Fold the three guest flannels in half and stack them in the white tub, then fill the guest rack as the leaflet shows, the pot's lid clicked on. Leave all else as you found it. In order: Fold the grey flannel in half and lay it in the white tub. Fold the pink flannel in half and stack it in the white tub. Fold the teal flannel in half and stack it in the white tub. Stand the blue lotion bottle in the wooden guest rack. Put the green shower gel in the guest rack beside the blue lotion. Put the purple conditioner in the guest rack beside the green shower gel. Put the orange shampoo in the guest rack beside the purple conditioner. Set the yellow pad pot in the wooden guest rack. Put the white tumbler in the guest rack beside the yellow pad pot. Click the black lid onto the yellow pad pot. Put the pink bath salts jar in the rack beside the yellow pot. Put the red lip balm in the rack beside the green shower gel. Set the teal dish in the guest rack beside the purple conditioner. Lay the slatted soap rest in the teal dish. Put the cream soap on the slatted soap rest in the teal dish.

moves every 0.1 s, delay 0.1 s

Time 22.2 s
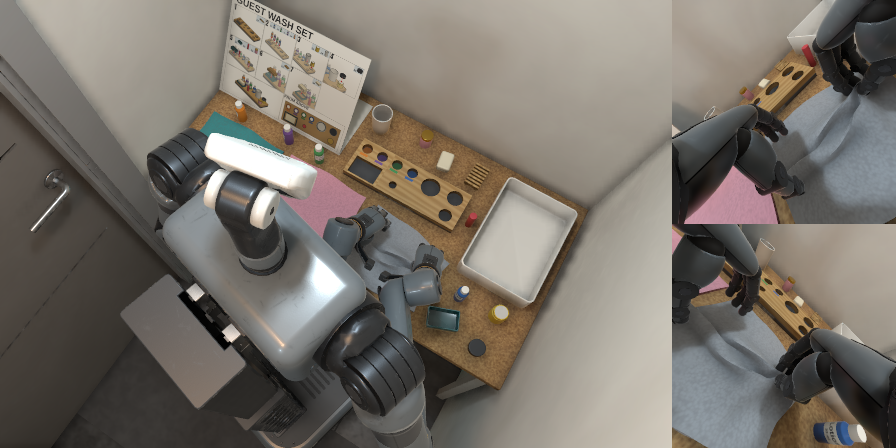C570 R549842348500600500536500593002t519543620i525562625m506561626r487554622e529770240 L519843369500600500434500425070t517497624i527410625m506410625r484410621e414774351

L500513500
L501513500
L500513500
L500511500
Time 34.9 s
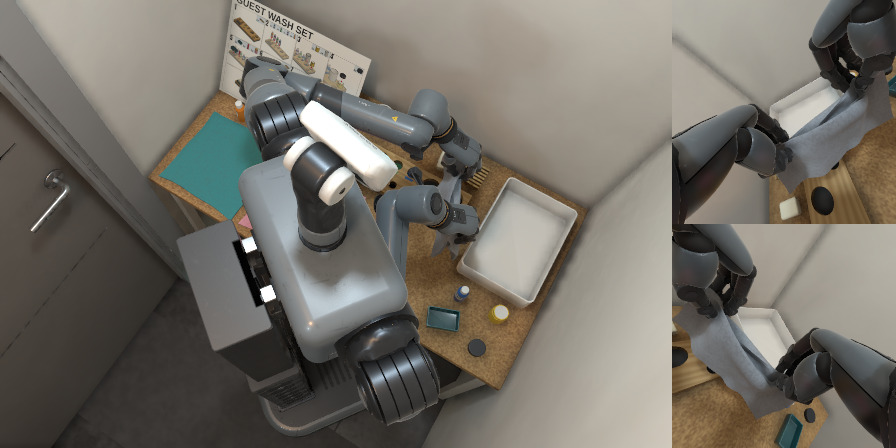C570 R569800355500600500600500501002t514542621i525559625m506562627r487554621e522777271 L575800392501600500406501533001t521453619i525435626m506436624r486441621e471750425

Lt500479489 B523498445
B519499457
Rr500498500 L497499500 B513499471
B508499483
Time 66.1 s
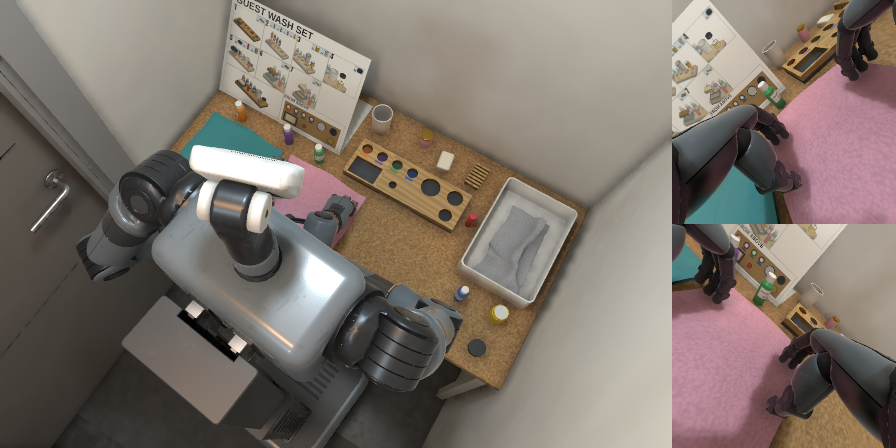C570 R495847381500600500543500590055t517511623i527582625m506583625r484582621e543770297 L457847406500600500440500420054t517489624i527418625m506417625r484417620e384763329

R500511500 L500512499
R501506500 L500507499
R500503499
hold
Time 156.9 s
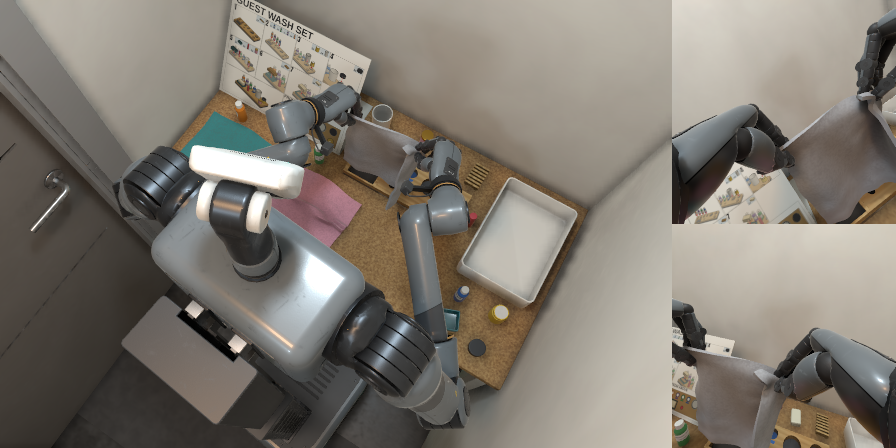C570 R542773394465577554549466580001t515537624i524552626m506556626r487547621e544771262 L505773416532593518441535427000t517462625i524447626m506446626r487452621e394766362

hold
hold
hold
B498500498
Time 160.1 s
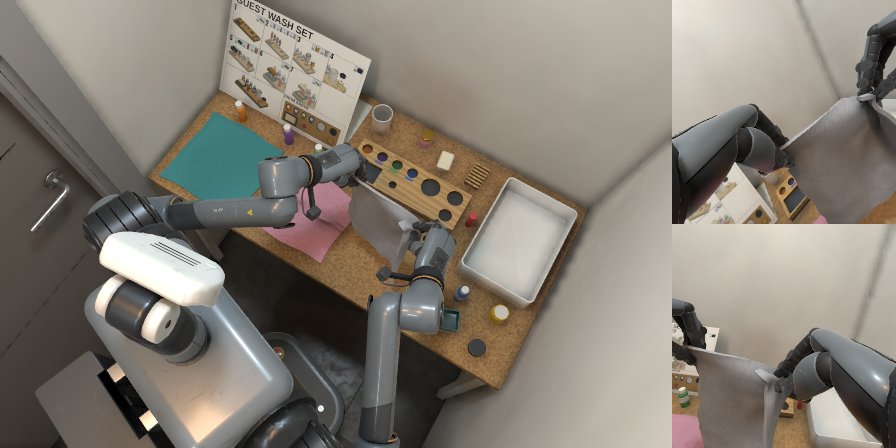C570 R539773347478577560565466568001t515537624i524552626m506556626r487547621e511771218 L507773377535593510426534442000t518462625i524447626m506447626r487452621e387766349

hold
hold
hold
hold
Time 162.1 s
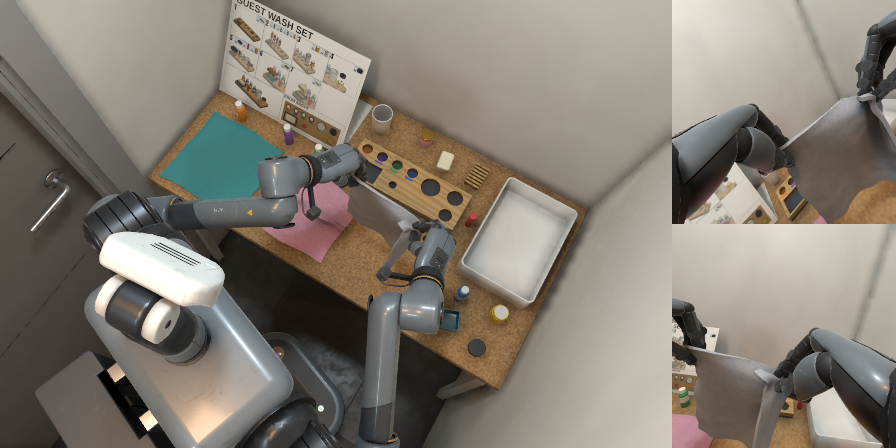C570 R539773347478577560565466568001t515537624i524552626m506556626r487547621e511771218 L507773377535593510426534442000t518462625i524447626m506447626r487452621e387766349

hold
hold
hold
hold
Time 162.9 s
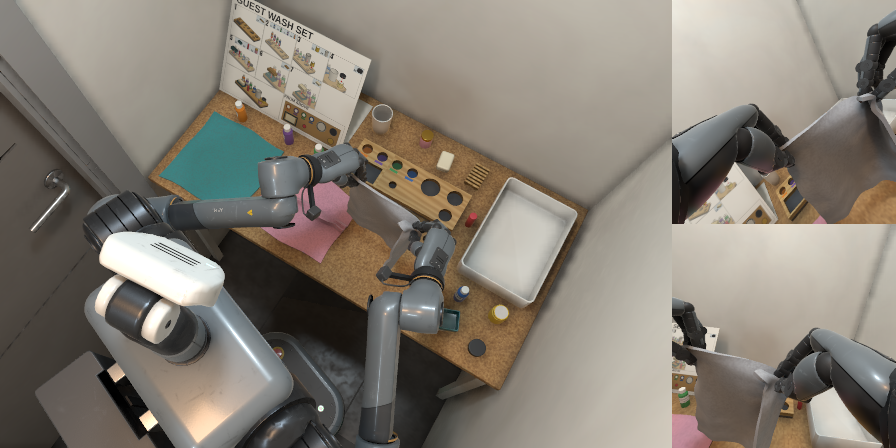C570 R539773347478577560565466568001t515537624i524552626m506556626r487547621e511771218 L507773377535593510426534442000t518462625i524447626m506447626r487452621e387766349

hold
hold
R500501497498499500500 L499502497499500501500
R500502495496498501500 L498503493498500503500
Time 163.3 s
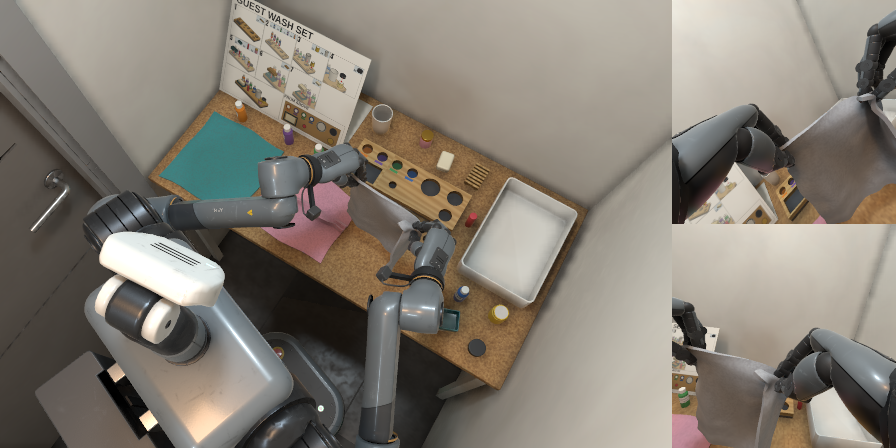C570 R539773347478577560565466568001t515537624i524552626m506556626r487547621e511771218 L507773377535593510426534442000t518462625i524447626m506447626r487452621e387766349

R501504492494498502500 L498504488496499505500
R502505489492497502500 L498506485495499506500
R502506487491496502500 L497507482494499507500
R501507487490495503500 L497508480494499507500
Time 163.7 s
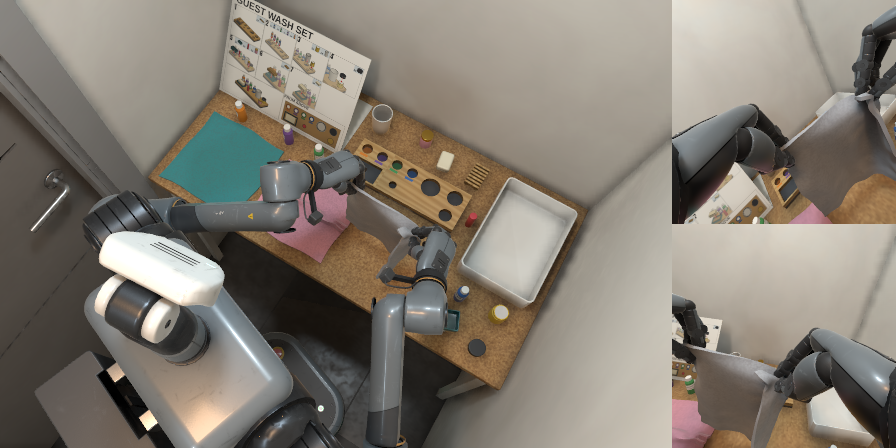C570 R539776343473581552563474573001t515537624i524552626m506556626r487547621e517768215 L506776372528596505424525440000t518462625i524447626m506447626r487452621e390767349

R501507486489495503500 L497508480494499508500
R501507486488495503500 L496509481494499508500
R500508486488495503500 L496509480493499508500
R501508487489495502500 L496509480493499508500
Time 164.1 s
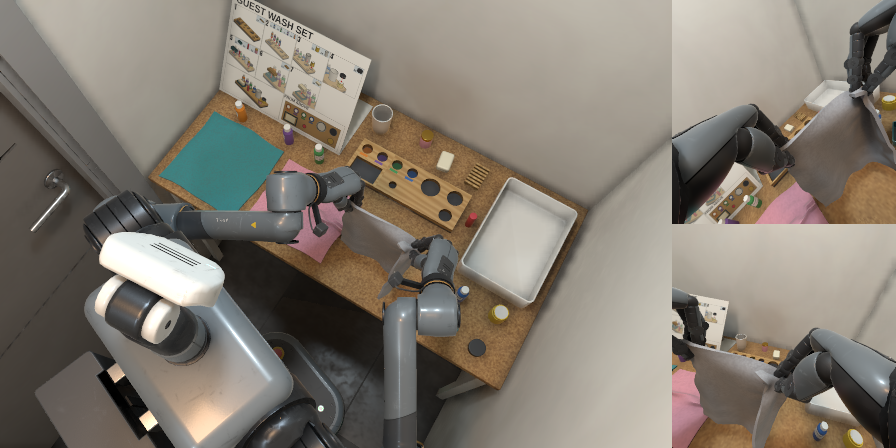C570 R539779338467586538559487580000t515537624i524552626m506556626r487547621e523764214 L505779364519598497424513437000t517462625i524447626m506447625r487452621e393769348

R500508486489496503500 L496509480493499508500
R500509486489496503500 L496509481493499508500
R498510486489497504500 L495510482493500509500
R497511485489497504500 L494512483493500509500
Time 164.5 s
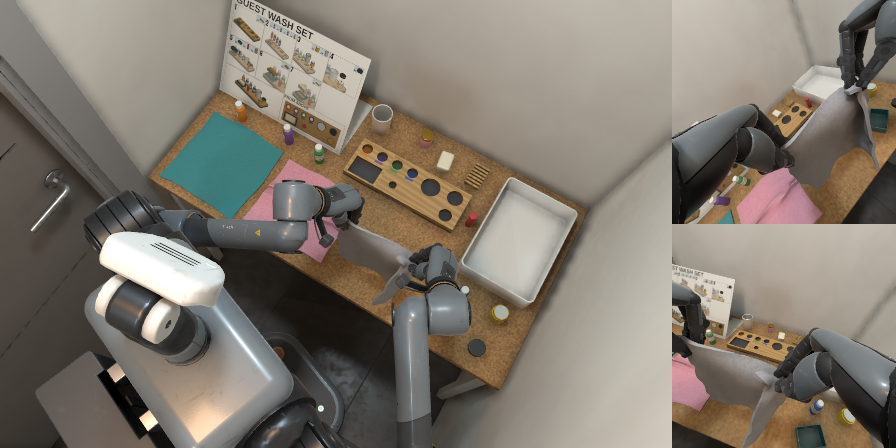C570 R538783332461590522554503584000t515537624i524552625m506556626r487547621e529760213 L502784355507599487424497435000t517462625i524447626m506447625r487452621e397771346

R495512484489498505500 L493513483493500509500
R493514484489499505500 L492514483493500509500
R493515484489499505500 L491514485493500509500
R493516485490499505500 L491515485493500508500
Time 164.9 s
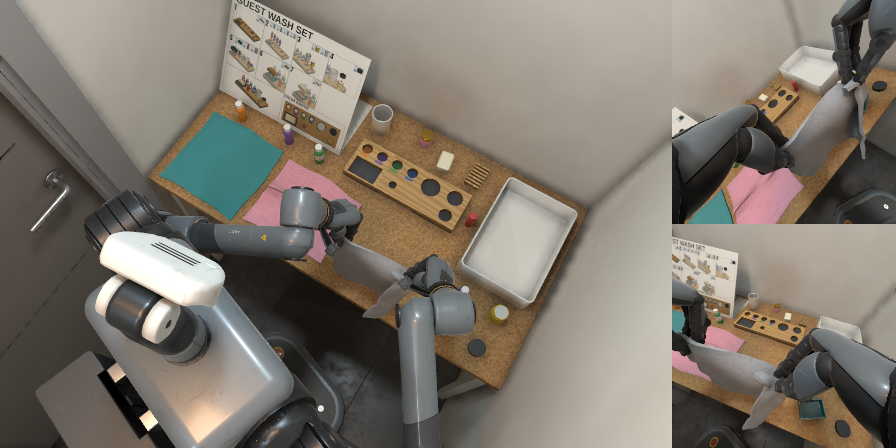C570 R535789324453588506551521583000t515537624i524552625m506556626r487547621e531758212 L499790346492597475426478436000t517462625i524447626m506447625r487452621e401773343

R493517487491500505500 L492517487493500507500
R494518489492500504500 L493518490494500507500
R496518493494500503500 L496518494496500505500
R499519497496500502500 L499518499
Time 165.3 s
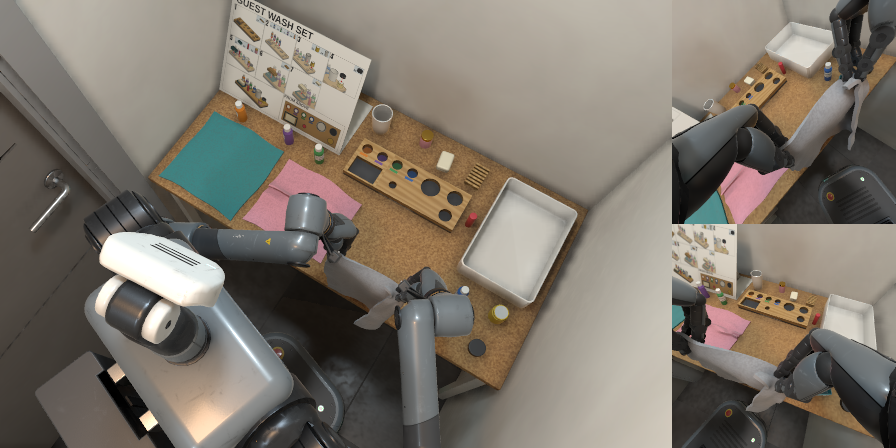C570 R532796318447585495548534580000t515537624i524552625m506556626r487547621e531758211 L495797340483593466429465439000t517462625i524447626m506447625r487452621e401774340

R503518503499500500500 L502518504e496498503
R506517507 L504518509501500499500
R508516512502500498500 L506516513502500497500
R509515515503500497500 L508514516503500496500
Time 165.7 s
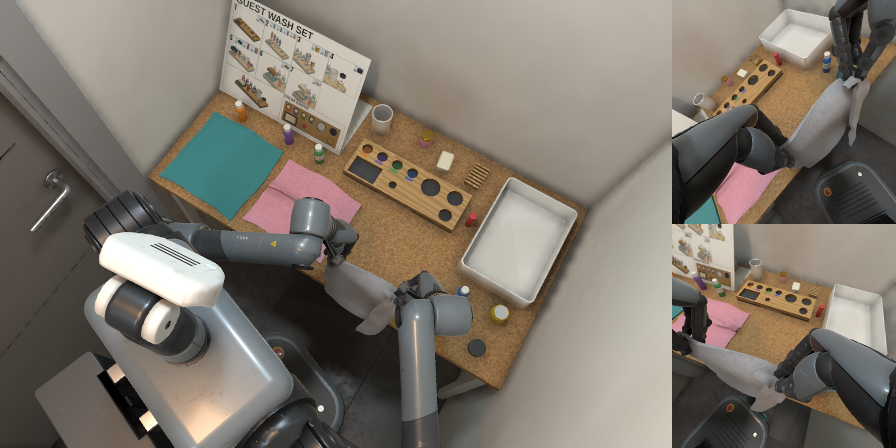C570 R533803320447584494548536580000t515537624i524552625m506556626r487547621e530760214 L497805342482592466429464439000t517462625i524447626m506447625r487452621e399773341

R511513516504500497500 L510512518504500496500
R512511518505500497500 L511511520504500496500
R512511518505500496500 L511511520504500496500
R512511518504500496500 L511511520504500495500
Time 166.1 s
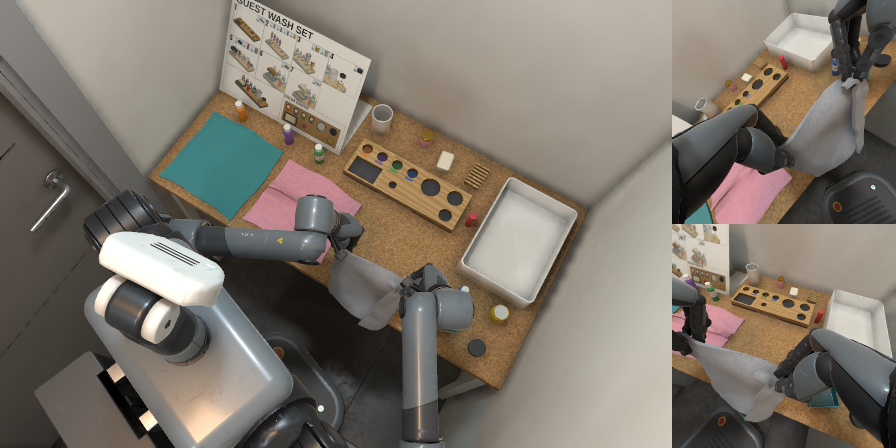C570 R537808327449586499549530582000t515538624i524552625m506556626r487547621e530761218 L501810349486595470428470438000t517462625i524447626m506447625r487452621e400773343

R512511519504500497500 L511510521504500495500
R512511519504501497500 L511510520503500496500
R511510516504501497500 L510509518503500496500
R509508514504500497500 L508508515503500496500
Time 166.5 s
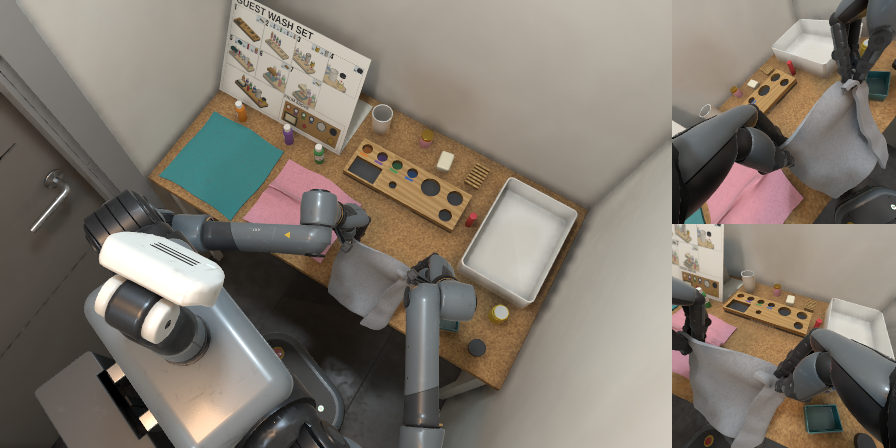C570 R542814336453588505551522583000t515538624i524552625m506556626r487547621e530763225 L506815358492597475426478436000t517462625i524447626m506447625r487452621e402772345

R507506510 L505505511503500497500
R505503506502500498500 L503503508
R503502503 L502501505
L501500503501500499500
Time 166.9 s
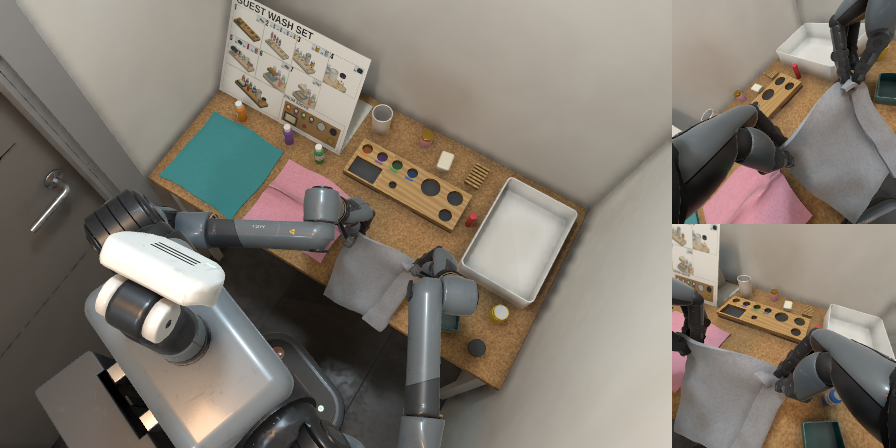C570 R545816340455589508551517584000t515538624i524552625m506556626r487547621e530764228 L508817362495597478426482436000t517462625i524447626m506447625r487452621e403772346

hold
hold
R500499499
hold
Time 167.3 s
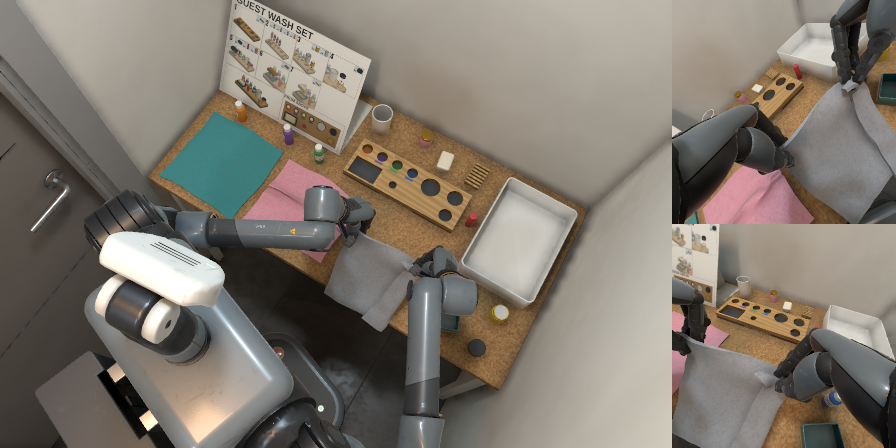C570 R545816340456589509551517584000t515538624i524552625m506556626r487547621e530764228 L509817362496598478425482436000t517462625i524447626m506447625r487452621e402772346

hold
hold
R503502503500499499500 L501502503501500499500
R505505506501498498500 L503504507502499499500
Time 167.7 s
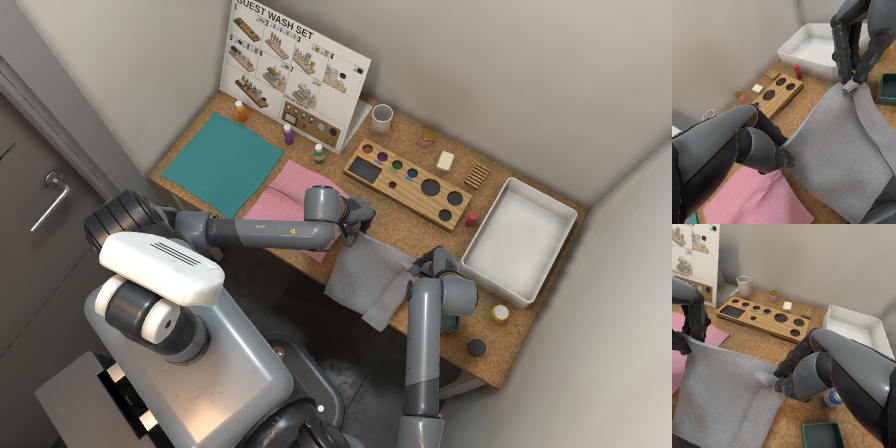C570 R545816340456589509551517585000t515538624i524552625m506556626r487547621e530764228 L509818363496598479425483436000t517462625i524447626m506447625r487452621e402772346

R506508510502497496500 L506507511503499498500
R508510514502497495500 L508510514503499498500
R510511517502496495500 L509512516504499497500
R511513517503496494500 L510513518505499497500
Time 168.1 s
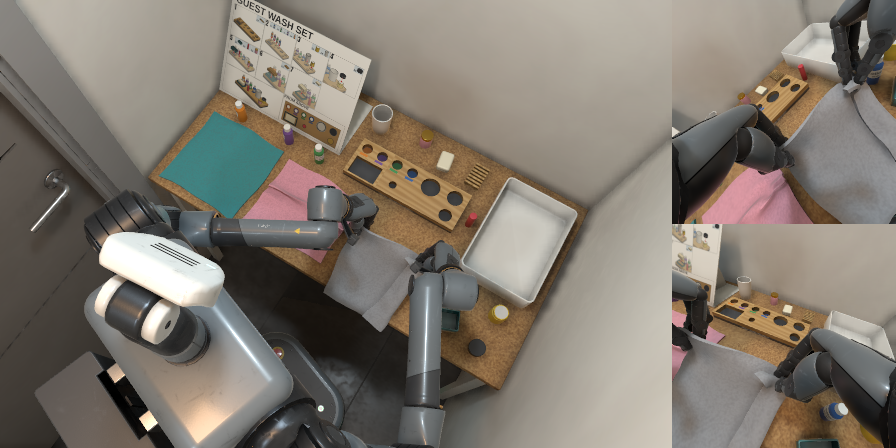C570 R549820346461592509547512587000t515538624i524552625m506556626r487547621e531764234 L512822368499599483426488434000t517462625i524447626m506447625r487452621e405772347

R511513518503495493500 L511513519505498497500
R510513518503495493500 L511513519505498497500
R510514518503495494500 L510514518505499497500
R510515517502496494500 L510514518504499497500
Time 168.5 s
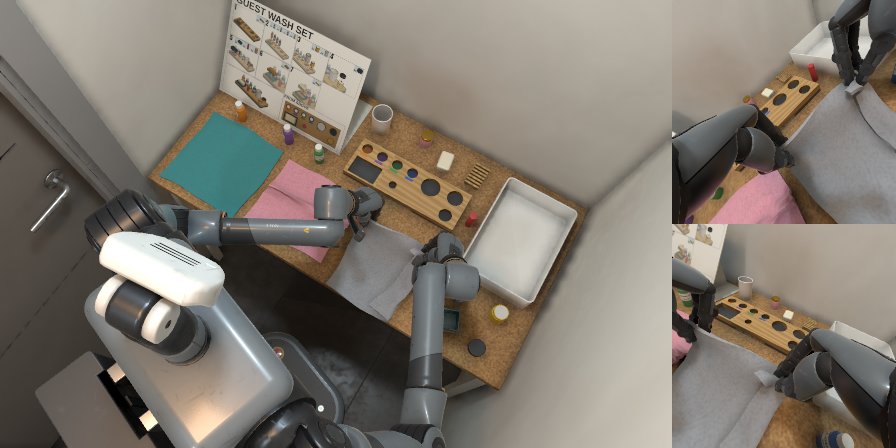C570 R553826353467594511542504590000t515538624i524552625m506556626r487547621e532763240 L516827375503599489427494432000t517461625i524447626m506447626r487452621e408772347

R510515517501496494500 L509515518503499497500
R510516516500496495500 L509516517503499498500
R510517516499495495500 L509517517
R509518516499495495500 L509517517
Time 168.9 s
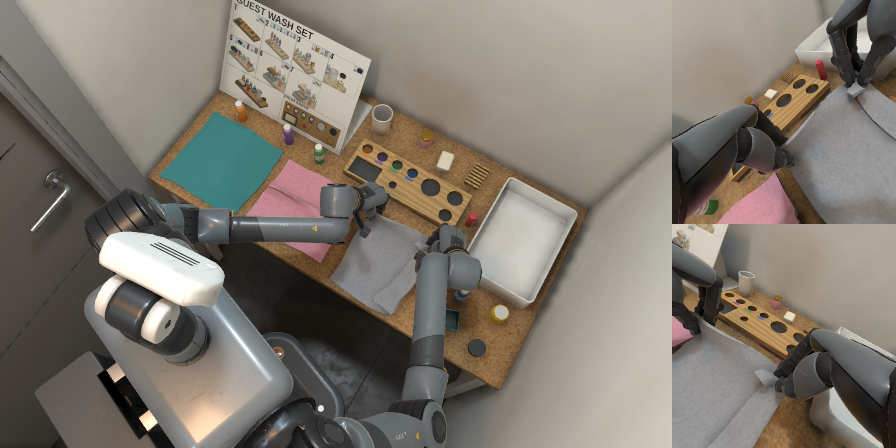C570 R558833361474596509536501593000t515538624i524552626m506556626r487547621e532761253 L521835383505600493428499431000t517461625i524447626m506446626r487452621e414772348

R509518516499496495500 L509517517
R509518515499496495500 L508517516
R508515513499496495500 L507516515
R507513511499497495500 L506513513
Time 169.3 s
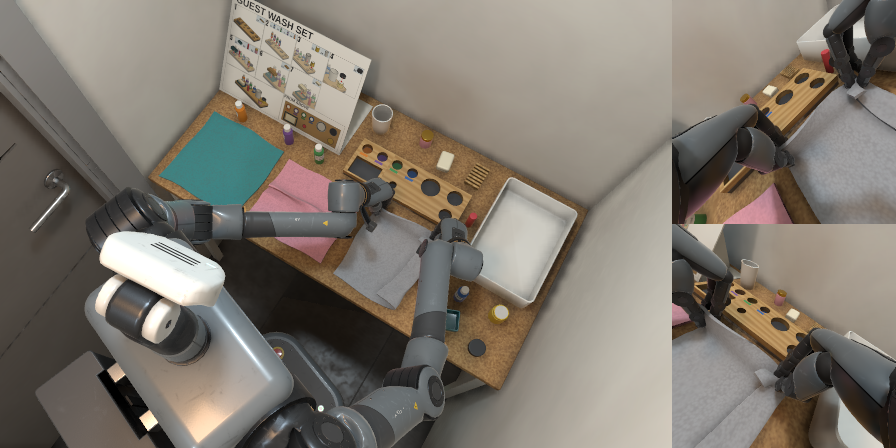C570 R561841368480598507530500595000t515538624i524552626m506556626r487547621e530757268 L525842389506600493428499431000t517461625i524447626m506446626r487452621e421771350

R506510508499498496500 L504509509
R504506505 L502506506
R502503502499499499500 L501503504
hold
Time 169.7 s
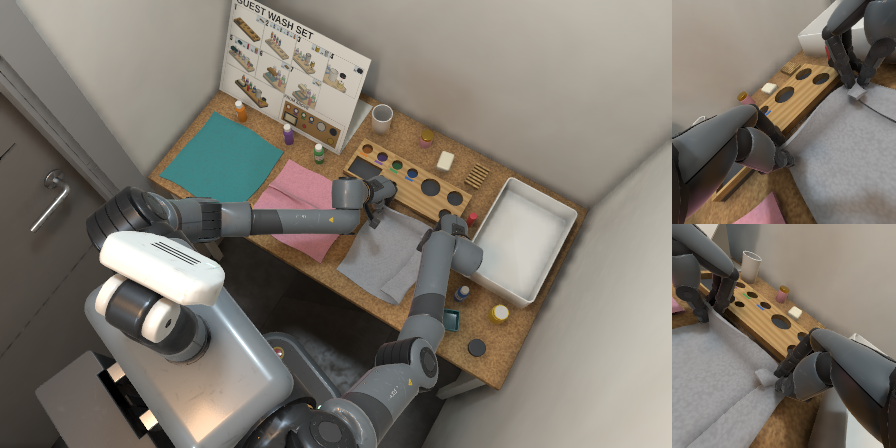C570 R563844370483598505528500596000t515538624i524552626m506556626r487547621e528753276 L527845392506600493428499431000t517461625i524447626m506446626r487452621e425771351

hold
R501500499500500499500
hold
hold
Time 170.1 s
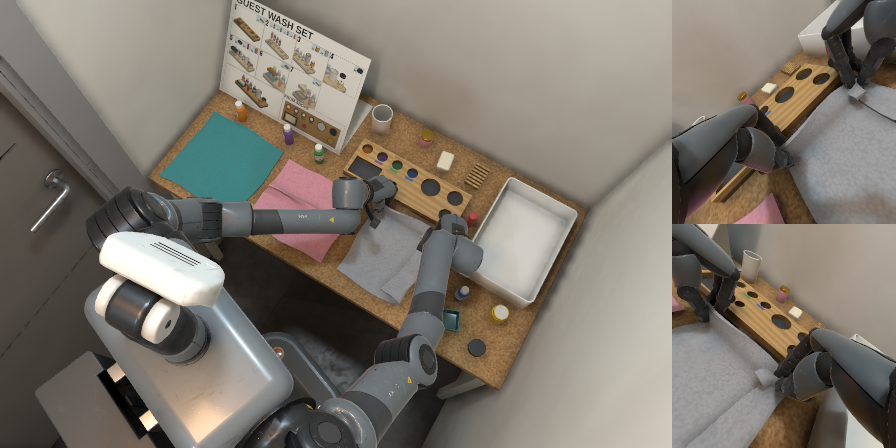C570 R563844370483598505528500596000t515538624i524552626m506556626r487547621e528753276 L527845392506600493428500431000t517461625i524447626m506446626r487452621e425771350

Rr500501500 Li498523489
Rt505524489i499487494m500493495r499507501 Lt503474488i499513494m500505496r499494501
Rt503501498i501505499m500508498r499514501 Lt500499497i501495499m500491499r499487501
Rt502484500i502518499m500514499r498523501 Lt500516499i502483499m500487499r498477500
Rt502480501i502519499m500513499r498517500 Lt500521500i502482500m500482500r498483500
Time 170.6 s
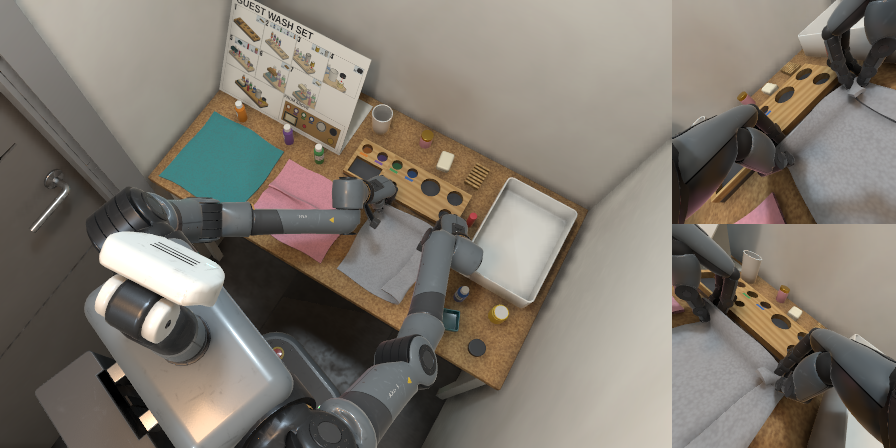C570 R563844370483598505528500596007t516537622i525558625m506562625r486561622e528753276 L527845392506600494428500430005t517462623i525441625m506439624r486440622e425771351

Rt501481501i502517499m500511500r499509499 Lt500520500i502483499r499491499
Rt500492500i501507500r500505499 Lt500508500i501493499r499494499
Rt500499500i500501500 Lm500494501
Li500501500
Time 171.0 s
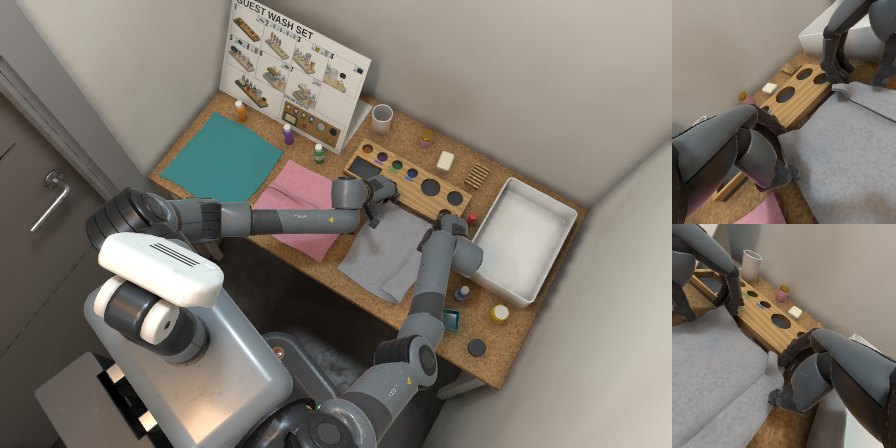C570 R563844370483598505528500596038t517519624i526574624m506573625r485571621e528753276 L526845392506600494428500430037t517480623i526426624m506428624r485429621e425771350

Lm500496500
Lr500498501
hold
Lm500497501r500498501
hold
Lr500497501
Lm500498501
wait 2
R501501501 Lr500497500
hold
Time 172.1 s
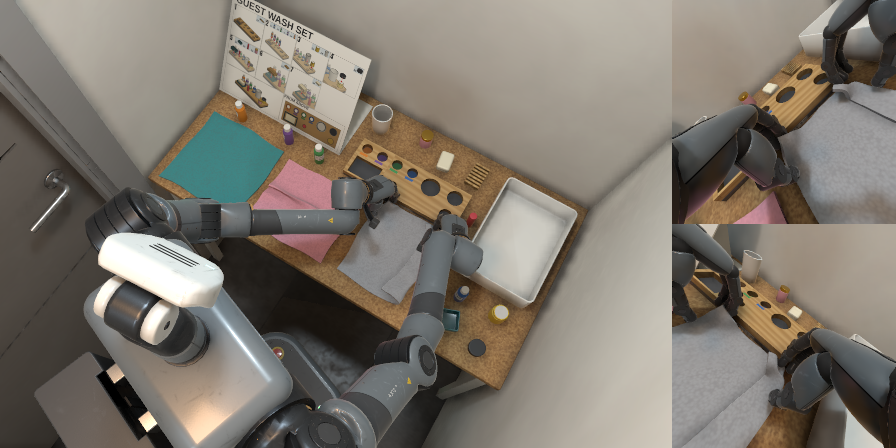C570 R563844370483598505528500596036t517520624i526573625m506573625r485573621e528753276 L526845392506600494428500430036t517480624i526427624m506426625r485428621e425771350

Lr500496500
Rr500502501 Lm500499501
hold
R500498501 L501499501e498498505
R500494501 L501494501m500499500
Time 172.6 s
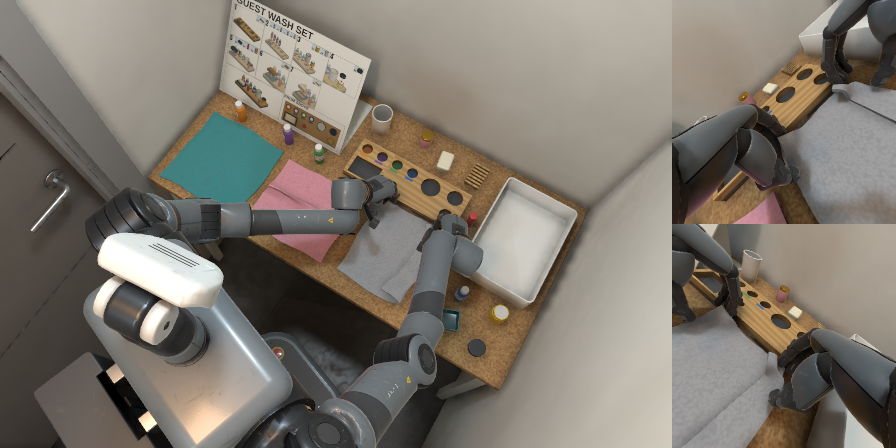C570 R563844370484599505528500596036t517520624i526573625m506573625r485572621e528753276 L526845392506600494428500430037t517480624i526427624m506426625r485427621e424771351

R500488500 L501488501
R501482499 L500482500m500501499r500499500
R500477498 L499478498r500502500
R498476496500501499500r500499500 L498475497500501500500
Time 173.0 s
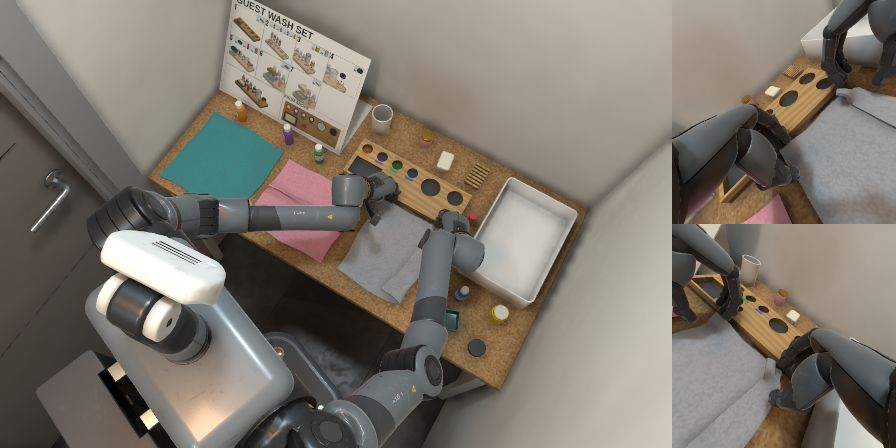C570 R563838370483599505528500596036t517520624i526573625m506573625r485574621e532755269 L527839392506600494428500430037t517480624i526427624m506426625r485424621e422770353

R496479493499503499500 L496478494501501501500r500502500
R494484489498504498500 L494483489501501501500
R492488484498506497500 L492487483501502501500
R491492478498507495500e498512469 L489490480502503502500
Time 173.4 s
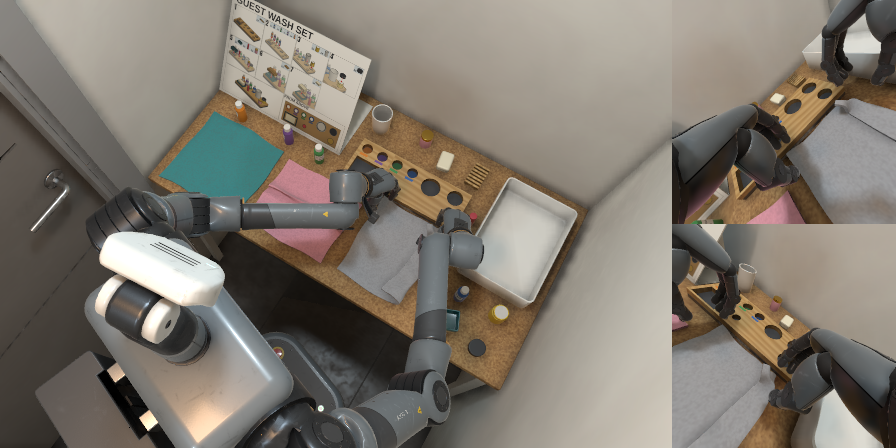C570 R561829366487599504532501595036t517520624i526573625m506573625r485573621e533759257 L525830389505600495427500432036t517480624i526427624m506426625r485426621e416771352

R489494475498508495500e495512469 L487493477502503502500
R488496475498509495500 L488494475502503502500
R490497477498509495500 L489495476502503502500
R491498480498508495500 L490497480502503502500
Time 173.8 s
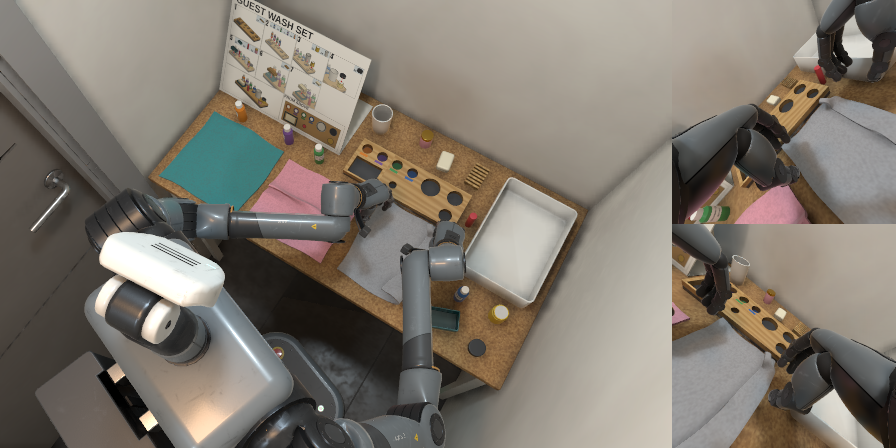C570 R557827356495600503545500590036t517520624i526573625m506573625r485573621e529765245 L519827379502600498424501435036t517480624i526427624m506426625r485426621e410772349

R492498484498506496500 L492498485
R495499489498504498500 L494498489501501501500
R498500493499502499500 L497499494
R499500497 L499500498
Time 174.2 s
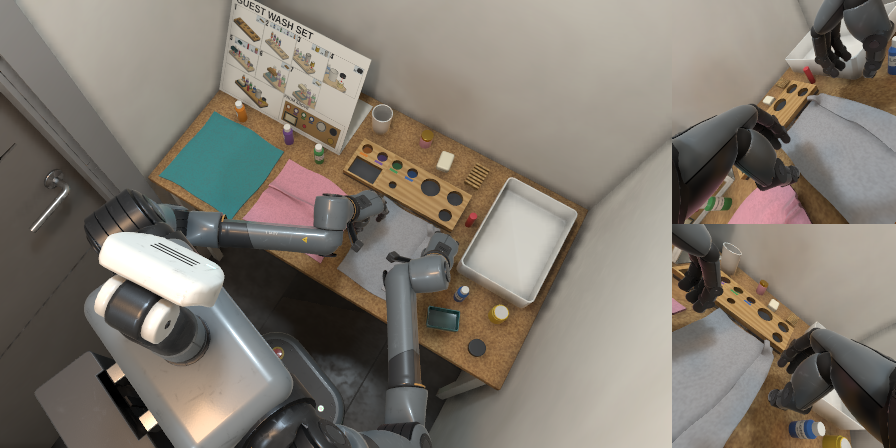C570 R554826350500600501552500586036t517520624i526573625m506573625r485573621e526767240 L516826373501600501422501437036t517480624i526427624m506426625r485426621e407772347

hold
hold
R497502501499500499500t500497500i500503500m500502500r500503500 L500502500499502500500
R494504501499500498500t500492500i501508500m500508500r499508500 L499505499498504500500
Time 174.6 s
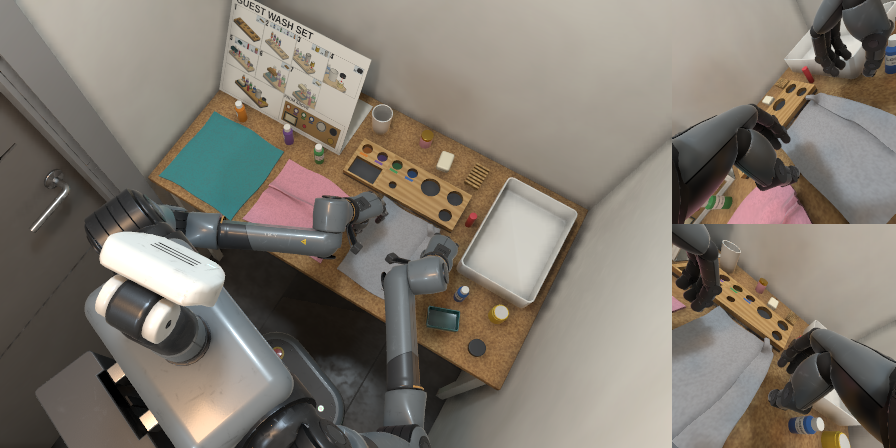C570 R554826349500600500552500585036t517520624i526573625m506573625r485573621e526767240 L516826372500600500422500437036t517480624i526427624m506426625r485426621e407772347

R491507502499500498500t500487500i501513500m500513500r499513500 L499508498498506499500
R488509503498500497500t500486500i501514500m500514500r499514500 L499510498497508498500
R486510504498500496500 L499512498496509498500
R485510503498500496500 L498514499496509498500
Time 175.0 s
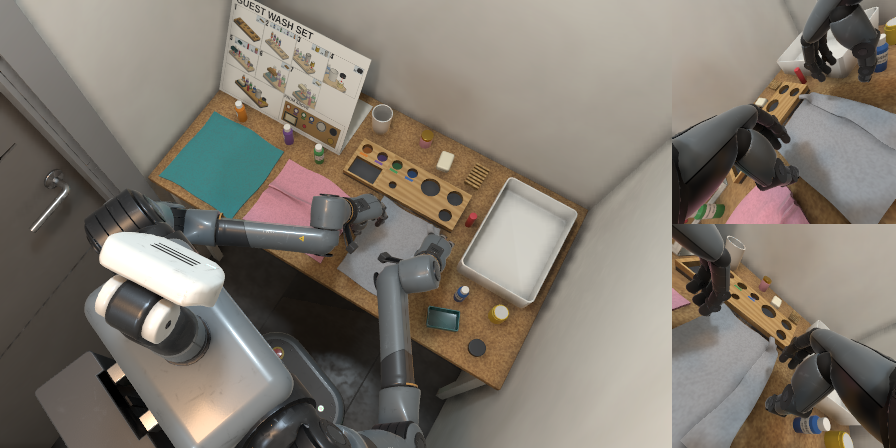C570 R550829350504600498552500585064t517507624i527587625m506587625r484587622e523769242 L516830371502600496416500445036t517480624i526427624m506426625r485426621e405771350

R484511503498500496500 L498514499496510497500e496493513
R485512503499500496500 L499514498496510497500e497493514
R485513504499500496500 L499515498497509498500
R485514503498500496500 L499516497497508499500
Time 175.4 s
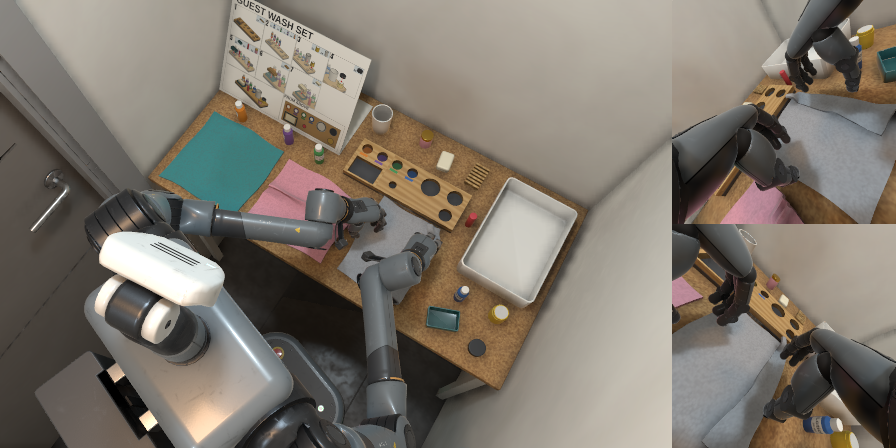C570 R545834351509599496552499585069t517504624i527590625m506590625r484590621e519770244 L515835371504600491410500457036t517480624i526427624m506426625r485426621e404769354

R486516503498500496500 L500516497498507499500
R486519503499500496500 L501517496498506499500
R487518503499500496500 L502516496499505499500
R489515502499500497500 L502513497500504500500
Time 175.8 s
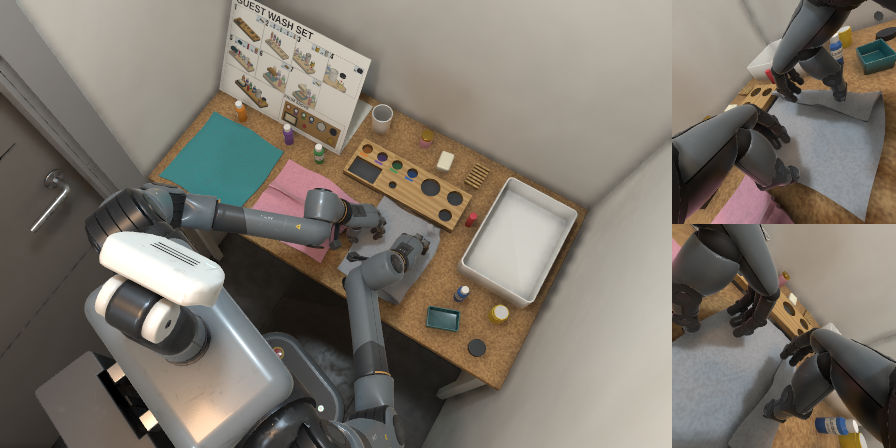C570 R539841353516599493552498585069t517504624i527590625m506590625r484590621e514772247 L515843369504599487406500467036t517480624i526427624m506426625r485426621e406768357

R492511502499500498500 L501510497
R495507501500500498500 L501507498500501500500
R497503500
hold
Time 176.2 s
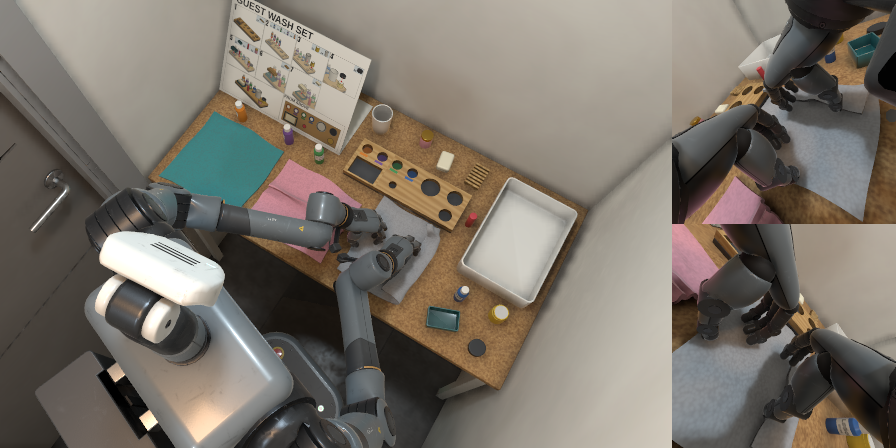C570 R535846354520598492552496585069t517504624i527590625m506590625r484590621e511773250 L516847368504599487404500471036t517480624i526427624m506426625r485426621e408768357

hold
hold
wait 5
L500502500
L500503500
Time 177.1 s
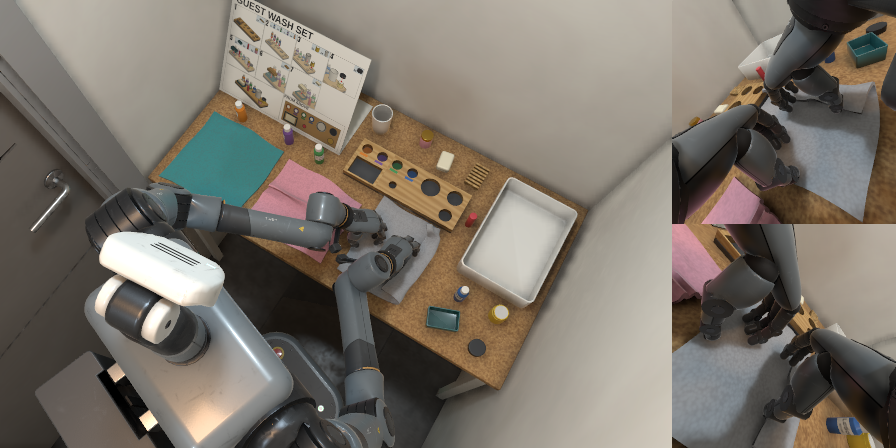C570 R535846353520598492552496585069t517504624i527590625m506590625r484590621e511773250 L516847368504599487404500471036t517480624i526427624m506426625r485426621e408768357

L500503499
L500502499
L500503499
hold
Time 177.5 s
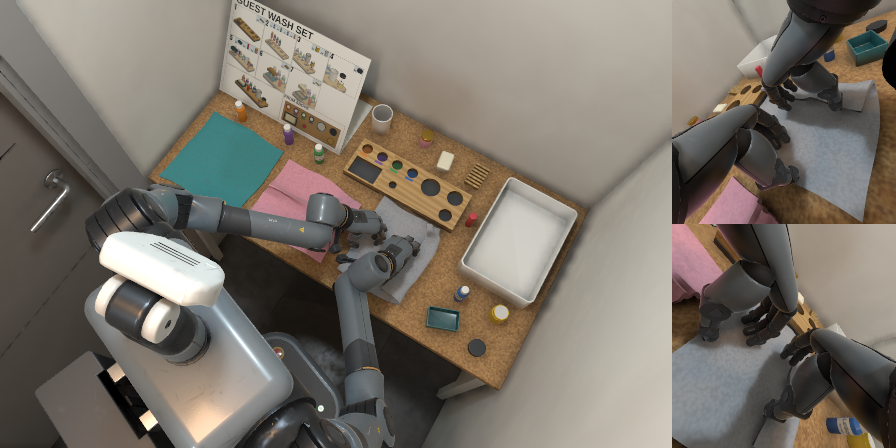C570 R535846353520598492552496585069t517504624i527590625m506590625r484590621e511773250 L516849368504599487404500471036t517480624i526427624m506427624r485427621e408768356

hold
Lt500499500
hold
Lm500500501
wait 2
R501501500 L500503499
R502504499
R503506499
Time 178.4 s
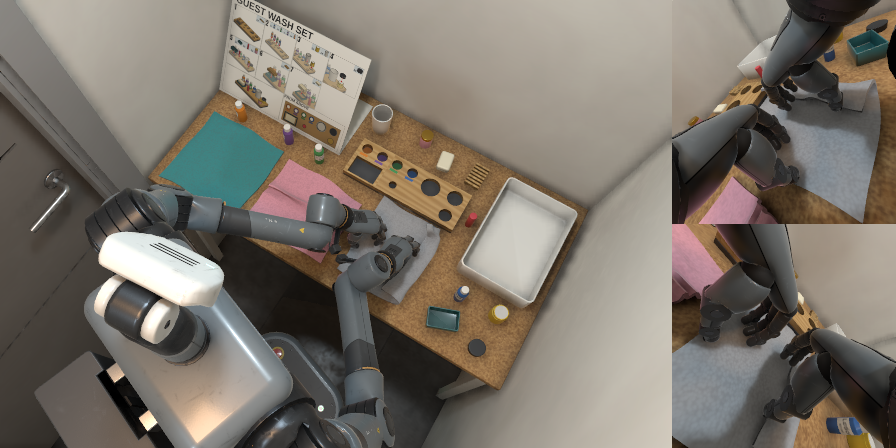C570 R535846353520598492552496585069t517504624i527590625m506590625r484590621e511773250 L516849368505599487404501471036t517480624i526427624m506427625r485427621e409769356

R503506498
R506504496 Lt500498499
R509502495
R510501495
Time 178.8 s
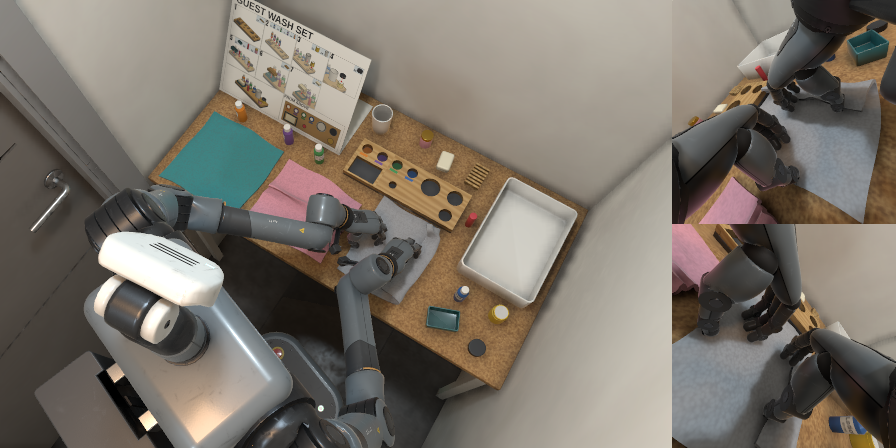C570 R537848352520598492552496585070t517504624i527590625m506590625r484590621e512773250 L516849368505599487404501471036t517480623i526427624m506427625r485427621e409769356

R510501494 Lt500499500
R510501493e508498495 Lr500499500
R510500494t499500500 Lm500499500
R510500494
